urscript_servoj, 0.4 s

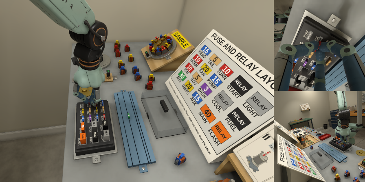R joints -38 24 110 -3 43 46, 331 290 65, -7 1 -100, 99 -9 -7, 0, tips 0 -9 145, 5 5 143, -5 5 143. Torso joints 270. Base. Camera 311 -172 520, 29 69 -66, 95 -31 9
servoj([-0.6700, 0.4221, 1.9131, -0.0568, 0.7452, 0.8029])
rq_move(255)
set_thumb([0.000, -0.009, 0.145])
set_index([0.005, 0.005, 0.143])
set_middle([-0.005, 0.005, 0.143])
set_torso([0.270])
set_base([0.000, 0.000, 0.0000])

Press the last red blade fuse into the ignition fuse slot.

servoj([-0.6670, 0.4545, 1.9115, -0.0581, 0.7152, 0.8019])
rq_move(171)
set_thumb([0.000, 0.024, 0.117])
set_index([-0.031, -0.017, 0.101])
set_middle([0.031, -0.017, 0.101])
set_base([0.000, 0.000, -0.0001])
